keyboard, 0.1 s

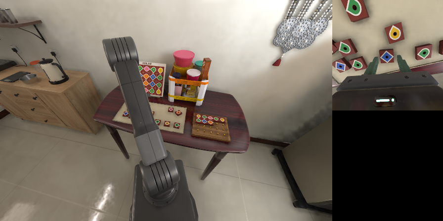R -171 690 624, 0 100 0, 92 -1 -39, 54. Base. Camera 734, 0 71 70, 100 0 0

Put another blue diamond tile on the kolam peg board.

> a1 s1
